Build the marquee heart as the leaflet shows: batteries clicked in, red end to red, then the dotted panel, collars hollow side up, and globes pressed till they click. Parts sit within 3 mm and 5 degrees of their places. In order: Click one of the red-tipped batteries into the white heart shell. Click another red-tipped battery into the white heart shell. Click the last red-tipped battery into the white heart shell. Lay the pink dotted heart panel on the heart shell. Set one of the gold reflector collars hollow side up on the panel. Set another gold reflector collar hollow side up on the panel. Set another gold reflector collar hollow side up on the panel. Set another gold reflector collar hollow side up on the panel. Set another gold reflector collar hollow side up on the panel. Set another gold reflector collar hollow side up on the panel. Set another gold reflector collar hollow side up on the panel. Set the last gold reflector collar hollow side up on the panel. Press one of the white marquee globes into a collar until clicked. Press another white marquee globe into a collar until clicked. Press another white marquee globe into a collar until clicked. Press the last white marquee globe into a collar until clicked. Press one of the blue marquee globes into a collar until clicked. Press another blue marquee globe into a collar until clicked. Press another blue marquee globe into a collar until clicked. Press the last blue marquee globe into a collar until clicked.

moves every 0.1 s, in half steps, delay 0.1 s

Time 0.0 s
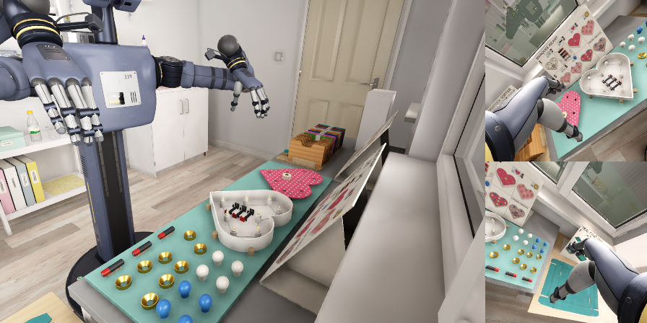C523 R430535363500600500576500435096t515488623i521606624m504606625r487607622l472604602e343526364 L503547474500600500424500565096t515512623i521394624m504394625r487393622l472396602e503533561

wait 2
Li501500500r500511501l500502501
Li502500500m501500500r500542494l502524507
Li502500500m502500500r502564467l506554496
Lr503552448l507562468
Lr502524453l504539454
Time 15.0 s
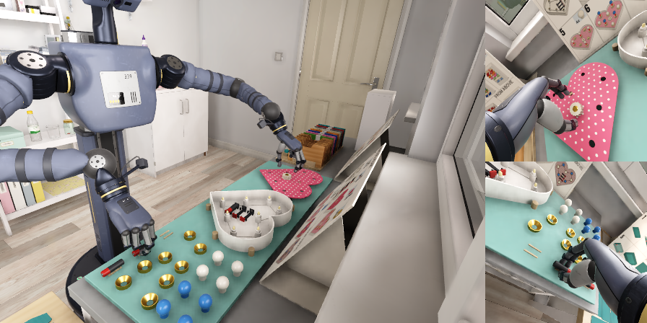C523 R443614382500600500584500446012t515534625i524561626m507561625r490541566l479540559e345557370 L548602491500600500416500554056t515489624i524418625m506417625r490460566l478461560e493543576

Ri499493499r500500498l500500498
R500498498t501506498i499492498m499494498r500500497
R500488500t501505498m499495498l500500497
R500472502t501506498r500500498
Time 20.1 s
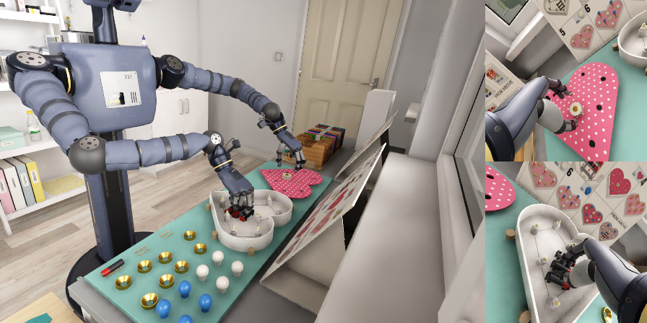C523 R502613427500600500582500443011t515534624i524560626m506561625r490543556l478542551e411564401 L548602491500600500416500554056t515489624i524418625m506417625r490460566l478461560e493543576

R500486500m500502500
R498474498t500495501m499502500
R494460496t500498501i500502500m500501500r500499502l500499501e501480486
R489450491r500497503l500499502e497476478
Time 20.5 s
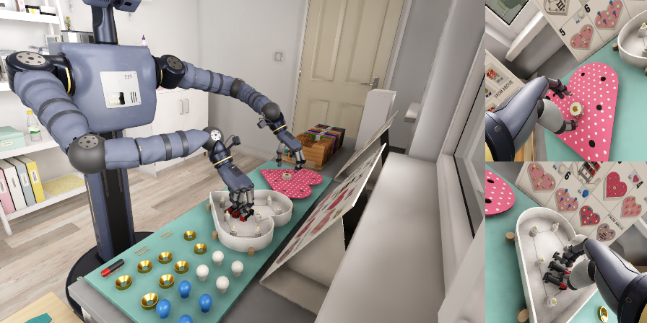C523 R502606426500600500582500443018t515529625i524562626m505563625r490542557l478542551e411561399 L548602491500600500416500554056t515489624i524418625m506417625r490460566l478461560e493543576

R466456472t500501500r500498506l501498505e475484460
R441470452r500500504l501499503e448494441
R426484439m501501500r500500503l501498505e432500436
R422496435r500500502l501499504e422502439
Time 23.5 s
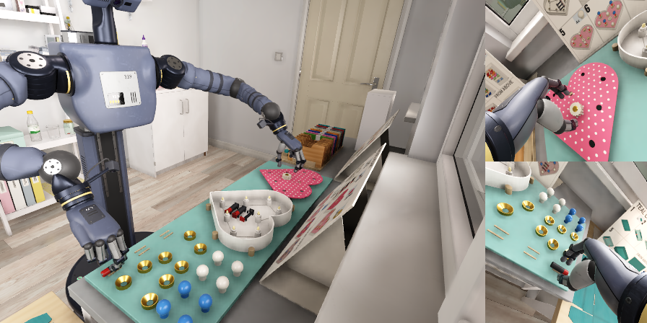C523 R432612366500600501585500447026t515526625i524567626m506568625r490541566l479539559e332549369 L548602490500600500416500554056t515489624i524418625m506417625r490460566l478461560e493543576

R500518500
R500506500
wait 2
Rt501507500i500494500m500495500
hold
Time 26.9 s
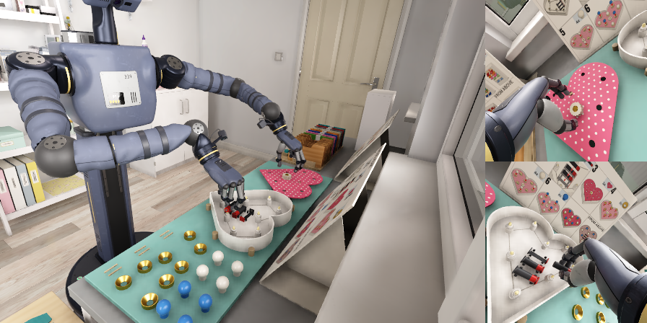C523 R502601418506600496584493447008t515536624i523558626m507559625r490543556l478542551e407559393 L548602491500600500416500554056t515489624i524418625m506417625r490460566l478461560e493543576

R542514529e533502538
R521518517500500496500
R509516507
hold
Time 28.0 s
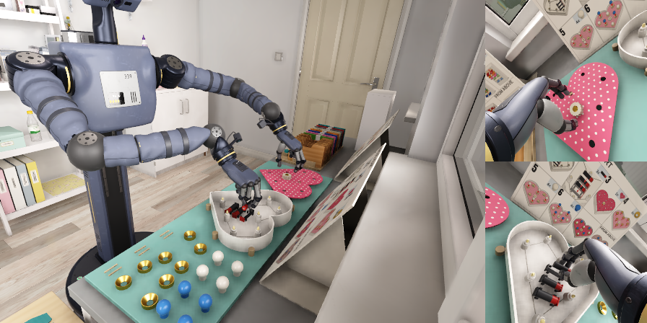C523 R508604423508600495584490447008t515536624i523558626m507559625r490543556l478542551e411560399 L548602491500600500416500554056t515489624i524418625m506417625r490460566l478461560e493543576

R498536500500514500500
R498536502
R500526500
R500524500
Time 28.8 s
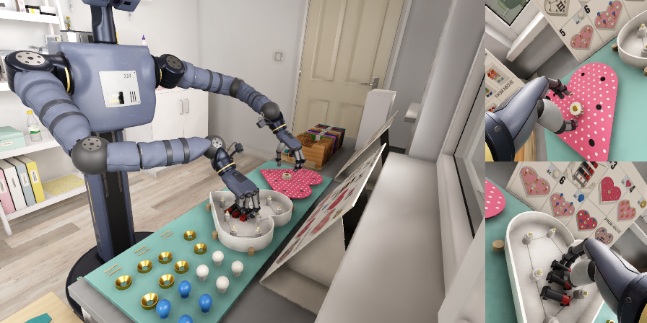C523 R508613423510599494581489442008t514536624i523558626m506559625r490543556l478542551e411565403 L547602491500600500416500554056t515489624i524418625m506417625r490460566l478461560e493542576

R498534498
R500520498500500504500
R500504498e502494494
R498502498i498488495m500491496
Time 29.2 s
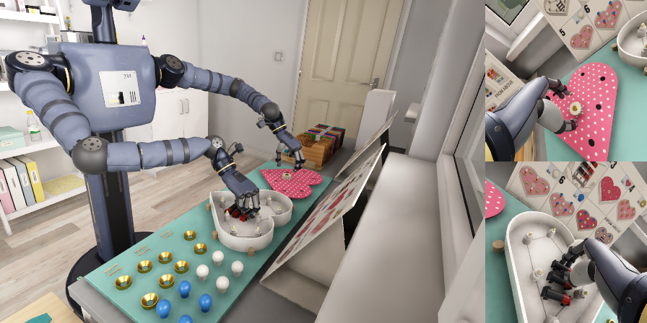C523 R508613423509599495580490441008t514536624i523559626m506559625r490543556l478542551e411565403 L548602491500600500416500554056t515489624i524418625m506417625r490460566l478461560e493543576

hold
hold
hold
R500500500t502516494i499491497m499493497 L500516500t500494500i500504500m500504500
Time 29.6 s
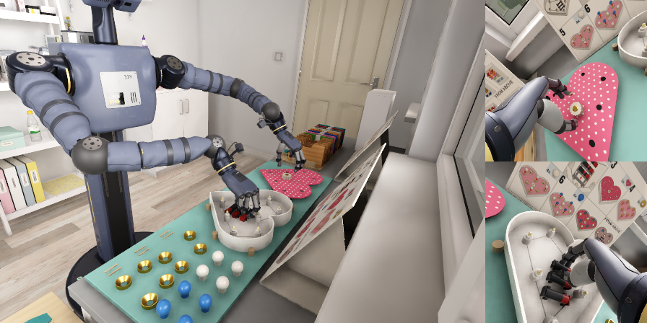C523 R508613423509599494580490441008t515536624i523559626m507560625r490543556l478542551e411564403 L548602491500600500416500554056t515489624i524418625m506417625r490460566l478461560e493543576

Rt501505498i500497499m500498499 L500532500i500505500m500505500
R500498500t500499500i500501500m500501500 L500536500t500494500i500505500e502502496
Rt500498500i499502500m500502500 L500530498t500496500i500505500m500505500e502504496
R500498500t500497500i499503500m500504500 L500520500t500496500i500505500m500505500
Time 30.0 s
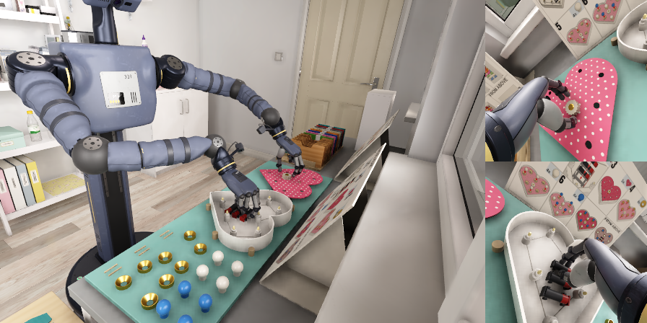C523 R508613423508599494580490441010t515535624i523561626m507561625r490543556l478542551e411564403 L548610490500600500416500554043t515482624i524424625m506424625r490460566l478461560e493544575

R500496500t500496500i500503500 L498514500i500505500m500505500
R500488500 L500506500t500496500i500505500m500505500
R498478500t500496500m500503500 Lt500496500i500505500m500505500
R496460498t500496500i500501500 Lt500496500i500505500m501505500
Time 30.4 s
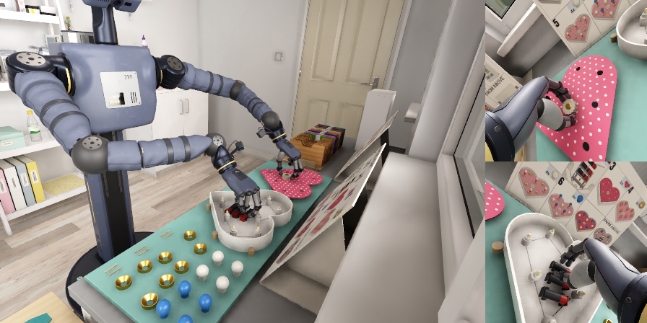C523 R508610423508599494580490441017t515532624i524563626m507564625r490543556l478542551e412563402 L548611491500600500416500554033t515478624i524430625m506429625r490460566l478461560e493545575

R489450491t500499500m500499500r500498504l500500503 Lt500496500i500505500m501505500
R468456468r500499504l501498505 Lt500501500i500499500m500505500
R442470446500498502500r500497504l501497506e452488439 Lt500490498i499505499m500504499r500500499l501500499
R430484434502498504500r500499505l500499503e435492432 Lt501479494i499510497m499508496r500500497l501500497
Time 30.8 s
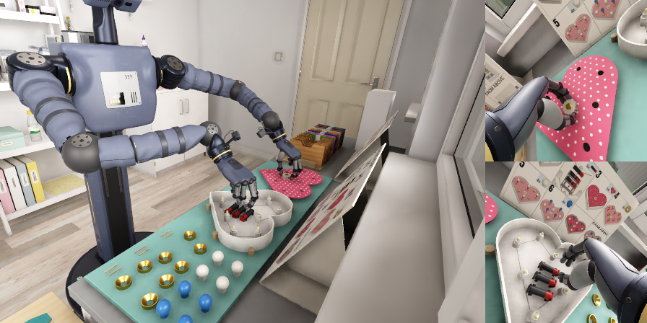C523 R499601415508600494581490442018t515530624i523564626m507563625r490541561l479540556e406561393 L548611491500600500416500554030t515477624i524432625m506433626r490460566l479461559e493545575

R425494433502498504500r500499505l500500502e428498437 Lt502477494i499511497
R425500433502498504500l500500502e422500443 L500490500t502480495r500500497l501500497
R427502433502498504500e420496447 L500478500t502480494i498511497m500509497r500500497l501500497
R427502431502498504500r500500501e419494453 L498460498
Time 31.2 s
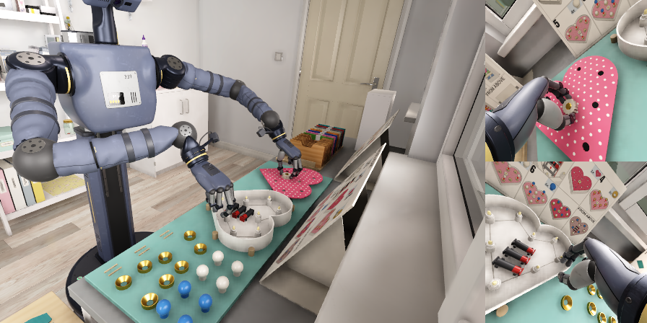C523 R483601400506600496582493443018t515531624i523564626m507563625r490540565l478540558e389560380 L548608491500600500416500554028t515475624i524432625m506433625r490460562l479461555e493544575

R425500431502498504500l501500501e417490457 L491448489r500500497l500500498
R425498433502498504500e415486461 L474446464t502480495r500500497l500500498
R425500433502498504500e414484468 L452454437t502477494i499513497m500510497l500500498
R427500431502498504500e414482474 L441474420t502474492i498514496m500511496r500499497l500499498
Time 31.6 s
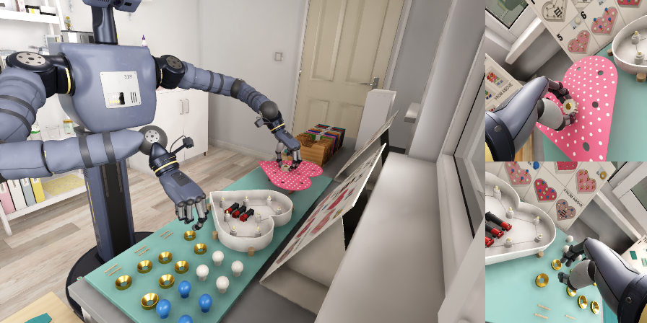C523 R466600385503600498583496444018t515531624i523564626m507563625r490540566l479540559e371557372 L541597481500600500416500554028t515475624i524432625m506433625r490460559l479461553e495544573

R427502431502498504500e414478478 L436492412t503472490i498515495m500513495
R427504433502498504500e417478483 L432500410t503472491
R430506436e421478489 L432498410r500499499l500499499
R449518455502498502500 L434500412
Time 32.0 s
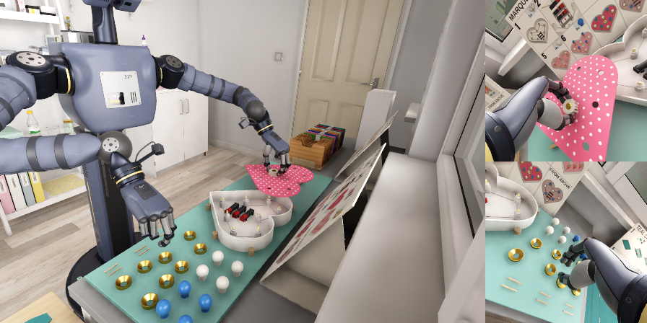C523 R451602370501600499584498445018t515531624i523564626m507563625r490540566l479540559e352553368 L526597461500600500416500554027t515475624i524432625m507433625r490459557l478459551e499552558

R472528476502498502500 L434500412
R491520489 L434500412i498515496r499498499l500499499
R498506496500500502500 L434500412
L434502410e498520404
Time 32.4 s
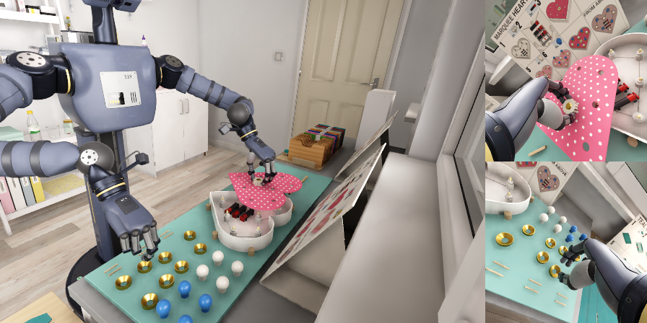C523 R449605368500600500584500446018t515531624i523564626m507563625r490540566l479540559e348552368 L513597444500600500416500554027t515475624i524432625m507433625r490458556l478458551e501560537

L436504416
R500500502 L452512437
L469520462
L487514483
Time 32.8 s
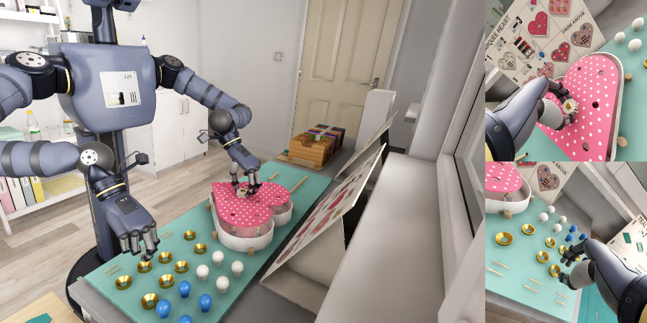C523 R449605368500600500584500446018t515531624i523564626m507563625r490540566l479540559e348552368 L503600429500600501416500554027t515475624i524432625m507433625r490457556l478458550e498563522

hold
hold
hold
hold
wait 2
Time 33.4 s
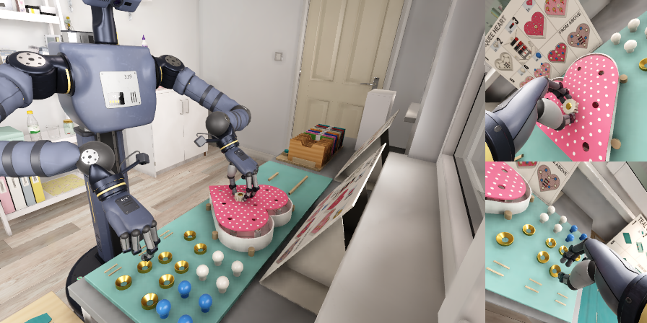C523 R449605369500600500584500446018t515531624i523564626m507563625r490540566l479540559e348552368 L502600429500600500416500554027t515475624i524432625m507433625r490457556l478458550e498564521

L505498490502498504500
L513500479505496510500
L511502483505498512500
L505506492505500508500
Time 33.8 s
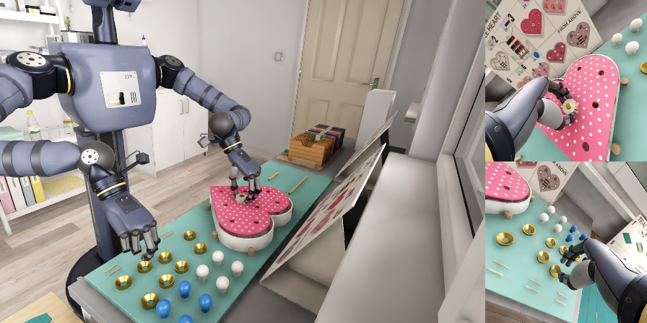C523 R449605368500600500584500446018t515531624i523564626m507563625r490540566l479540559e348552368 L504601426494600503415493553027t515475624i524432625m507433625r490457556l478458550e498563517

L506506496502500504500
L510506495t504472491
L506508498498500496500
L498510500495500492500
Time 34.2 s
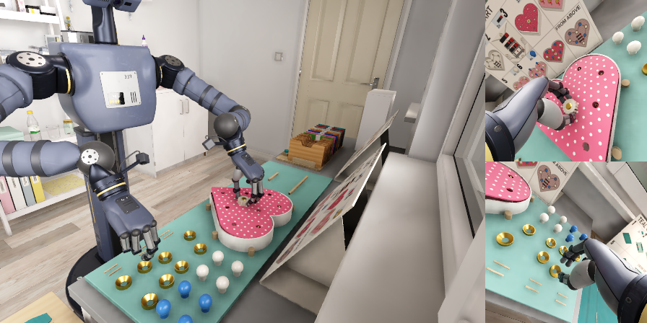C523 R449605369500600500584500446018t515531624i523564626m507563625r490540566l479540559e348552368 L505602425493600504415492553027t516475624i524432625m507433625r490457556l478458550e498563517

L496512504493500490500
L496514504493500488500
L496520502495500492500
L498522502498500496500
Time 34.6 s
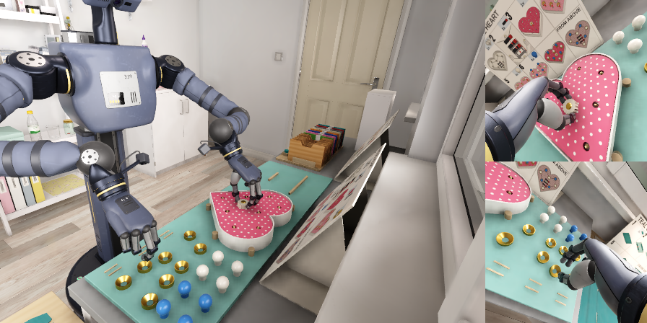C523 R449605369500600500584500446018t515531624i523564626m507563625r490540566l479540559e348552368 L505606426500600500415500553027t516475624i525432625m507433625r490457556l478458550e497566519

hold
L498504500
hold
hold
R502518500t500495500i500504499m500505500
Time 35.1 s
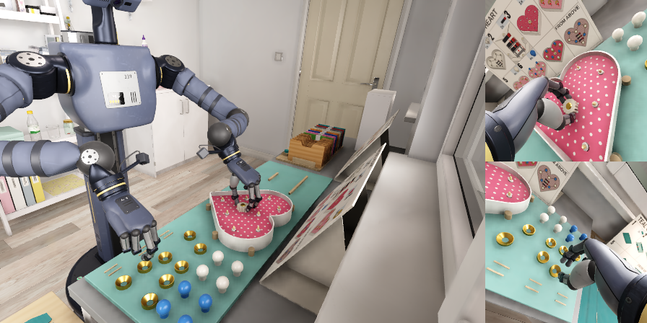C523 R449605368500600500584500446018t515530624i523564626m507563625r490540566l479540559e348552368 L505607426501600499415501553027t516475624i525432625m507433625r490457556l478458550e496567519

R502534500t500488500i500512499m500512500
R502538500i500511500 L500502500
R502534498
R500526498
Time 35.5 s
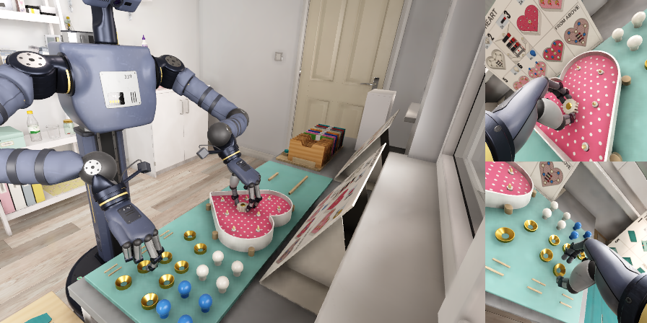C523 R450613368500600500584500446040t515519624i523575625m507575625r490540566l479540559e349556369 L505607426501600499415501553027t516475624i525432625m507433625r490457556l478458550e496567519

R500514500
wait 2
R500500500
hold
Rt500504501i500495500m500496501 Lt503479494i498512497m499510497
Rt500505501 L500500500t501493498i499504499m500503499
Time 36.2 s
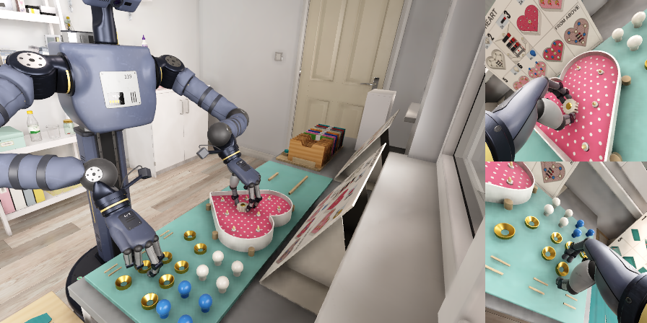C523 R450614368500600500584500446040t515519624i523574626m507574625r490540566l479540559e349557369 L505607426501600499415501553027t516475624i525432625m506433625r490457556l478458550e496567519

Ri500494500m500495500 L500498500t500501500i500499500m500499500
Rt500505500i500494500m500494500 Lt500502500i500498500m500498500
Rt500506500i500494500m500494500 L500498500t500503500i500497500m500497500
Rt500506500i500494500m500494500 Lt500504500i500496500m500496500
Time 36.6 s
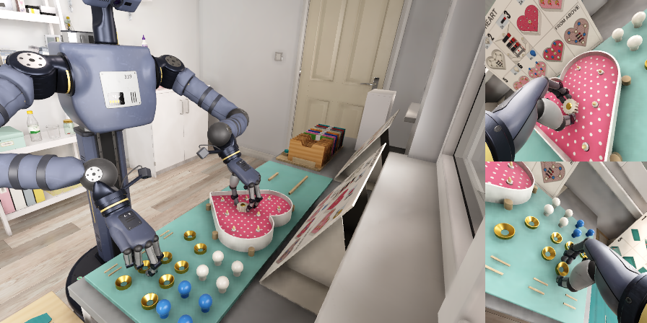C523 R450614368500600500584500446029t515524625i523567626m507568626r490540566l479540559e349556369 L505607426501600499415501553032t516477624i525430626m506431625r490457556l478458550e496567519

Rt500501500i500499500m500494500 L500496500t500511500i500489500m500488500r500502504l500502504
Rt500504499i500498499m499498499 L500486500i499490500m500488500r500501504l500501503
Rt501509498i500496499m499497499r500500499 L500476500r500502507l501502506e508484499
Rt501514497i499494499m499496498r500500497l500500497 L500460502l501500502
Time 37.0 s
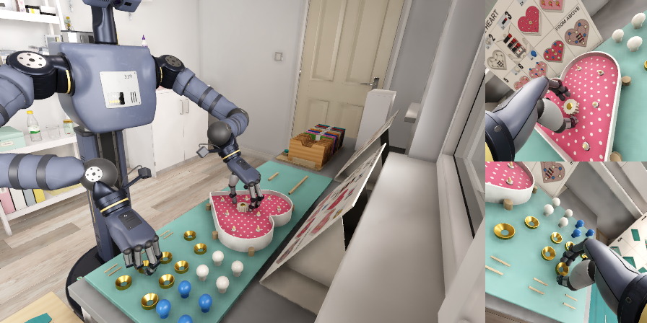C523 R450614368500600500584500446026t515525625i524565625m506565626r490540566l479540559e349556369 L505604426501600499415501553054t515488624i524419626m506418625r490459560l478460554e497565519

Rt501511497i499495499m500496498 L503446508r500500504l501502503
R500492502r500500497 L510442531r500500502l501501503
R500480502r500500497l500500498 L520448559r500500502l500501504
R502460502l501501498 L527466580r500500502l500500502
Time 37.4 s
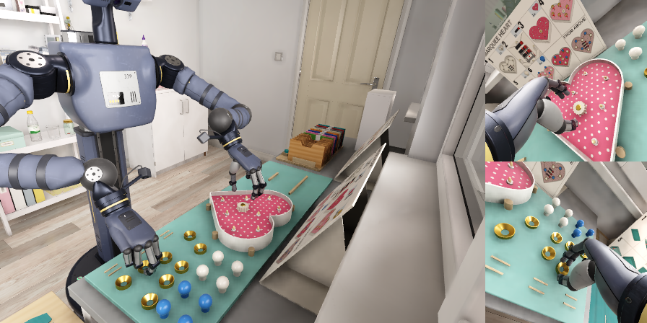C523 R450613368500600500584500446024t515526624i524565626m506565625r490540562l479540556e349556369 L507593432501600499415502553056t515489624i524418626m506418625r490460565l479461558e500560525

R505446510r500500497l501501498 L530484592
R522442537r500500497l500501498 L532492594r500500501e507474602
R538450566502500500500 L532492594
R552470585r499501498l500500498e570506503 L532492596
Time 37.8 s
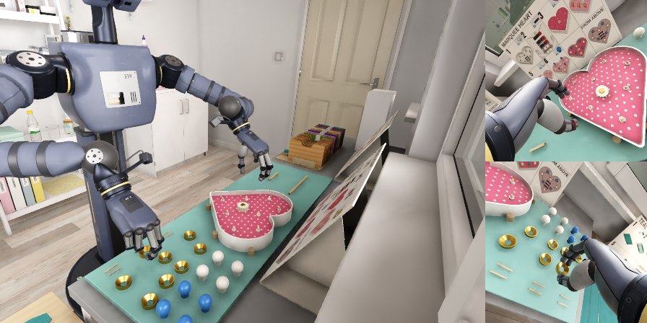C523 R454601376500600500584500446024t515526624i524565626m506565625r491540559l479541553e354554368 L514590453501600499415502553056t515489624i524418626m506418625r490460566l478461559e501555546

R556490593e583514513 L532492596502502502500
R556500597e588522522 L530492594
R557500598t500510498i499494498r500501499l500501499e588524528 L530492594
R556500597e592520534 L530492594
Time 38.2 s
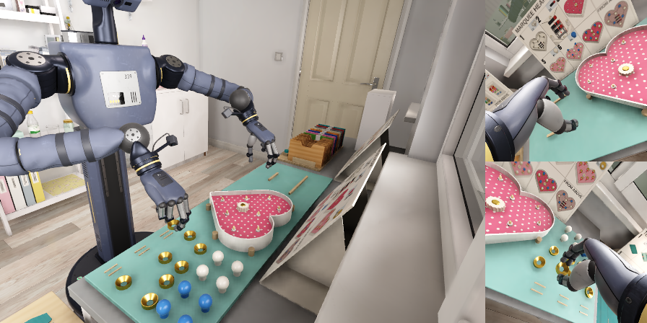C523 R466600397500600501584500446024t515526624i524565626m506565625r490541557l479541552e373558373 L520588474501600500416501554056t515489624i524418626m506418625r490460566l478461559e497545569

R556500597e591516540 L530492594
R556500597r500501499 L530492590
R556500597 L527492582500500502500
R554500593 L520494563
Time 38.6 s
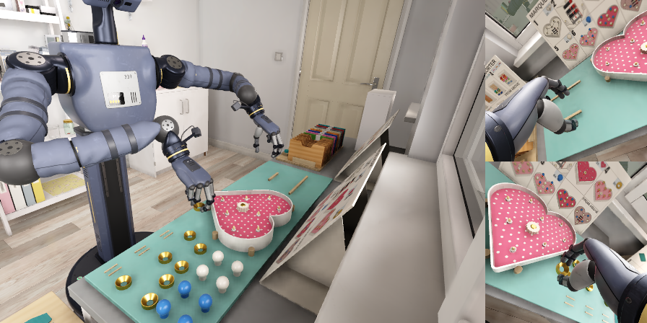C523 R479600419500600500584500446024t514526624i523565625m506565625r490542556l478542551e393562383 L526586494500600500416500554056t515489624i524418626m506418625r490460566l478461559e487532586

R552500587e574504557 L515496541
R539504568e555500546 L507500520
R525506544
R516508523
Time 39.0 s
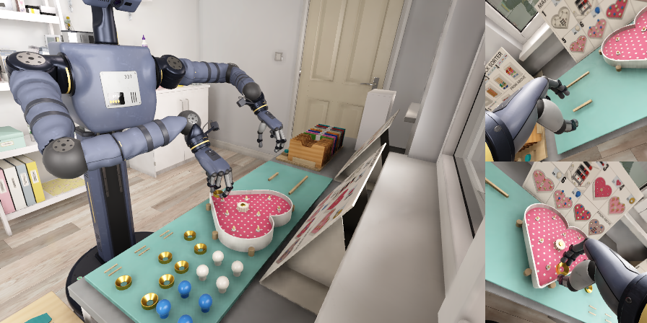C523 R487601434500600500584500446024t514526624i523565625m506565625r490542556l478542551e405562394 L529586499500600500416500554056t515489624i524418626m506418625r490460566l478461559e484527590

R509508513
R502506506
Rt501511498r500501499
hold
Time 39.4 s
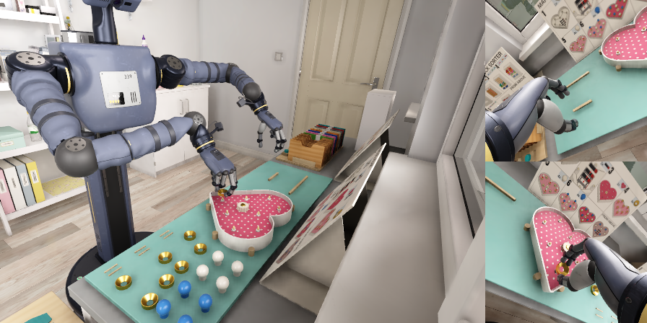C523 R489602436500600500584500446024t514526624i523565625m506565625r490542556l478542551e406563396 L528586499500600500416500554056t515489624i524418626m506418625r490460566l478461559e484527590

hold
hold
R500500500
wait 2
R500514500
R500526500
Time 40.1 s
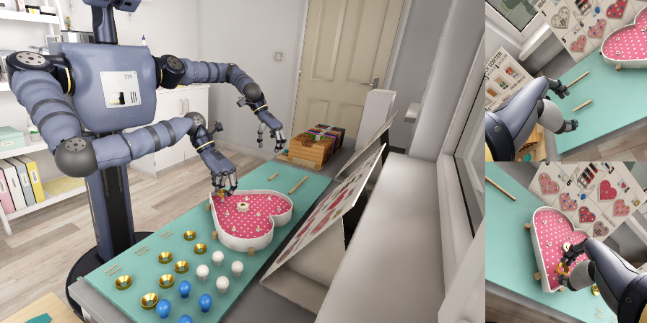C523 R489602436500600500584500446024t514526625i523565625m506565625r490543556l478542551e406564396 L528586499500600500416500554056t515489624i524418626m506418625r490460566l478461559e484527590

R500526500
R500518500
R498514500
R498510500
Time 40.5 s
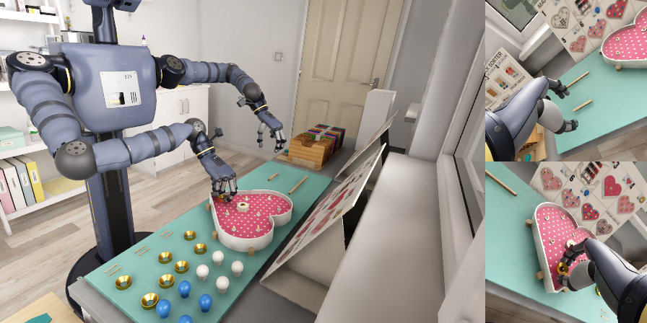C523 R489608436500600500584500446024t514526625i523565625m506565625r490543556l478542551e405566396 L528586499500600500416500554056t515489624i524418626m506418625r490460566l478461559e484527589

R500506500
Rt502512497
Rt502513497i499493498m500495498
hold
Rt501510498i499495499m500496499
R500502500t500503500i500498500m500499500
R500500500t500499500i500501500m500501500
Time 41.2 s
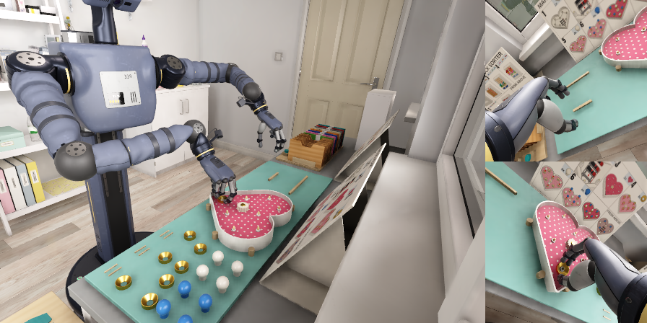C523 R489608436500600501584500446024t514526624i523565625m506565625r490543556l478542551e405566397 L528586499500600500416500554056t515489624i524418626m506418625r490460566l478461559e484527589

Rt500498500i500502500m500502500
R500500500t500497500i500504500m500503500
R500498500t500496500i500504500m500504500
R500496500t501487500i500512500m500512500r500498504l501498502
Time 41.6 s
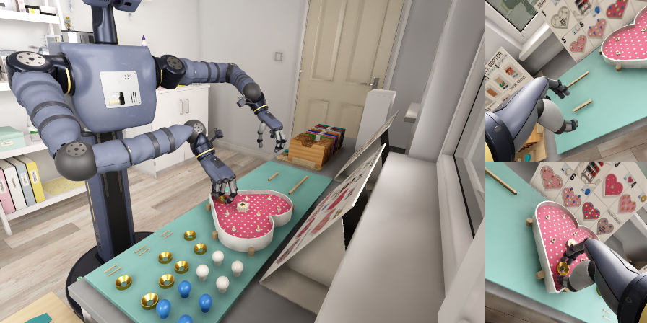C523 R489608436500600500584500446031t514523625i524569626m506569625r490543556l478542551e405566397 L528586499500600500416500554056t515489624i524418626m506418625r490460566l478461559e484527589

R500488500t501487500i500512500m500513500l501498503
R498478498t501492500r500498507l501498506
R491468485l500499505
R482466465r500500504e482480467
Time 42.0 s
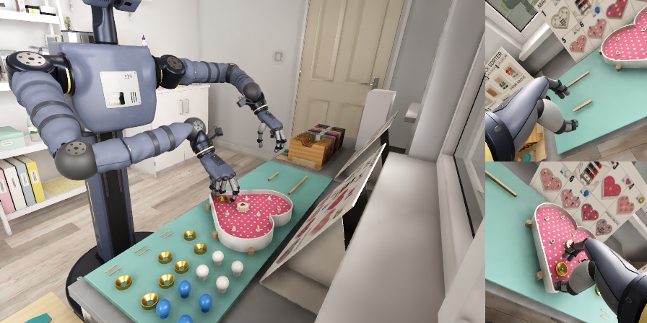C523 R488604435500600501584500446054t515511625i524580626m506581626r490540561l479539556e405564395 L528586499500600500416500554056t515489624i524418626m506418625r490460566l478461559e484527590

R468478436500492500500r500500502l500500502e456480447
R456492415500484500500r500500502l500500502e427484433
R452498405500478500500r500500502e413484432
R452498405500474500500e408482436
